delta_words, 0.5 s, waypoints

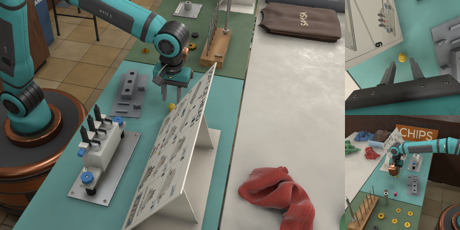R 1 710 799, 0 100 0, -97 0 26, 38. Camera 1572, 0 70 71, 100 0 0

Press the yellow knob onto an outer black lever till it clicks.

R down 20
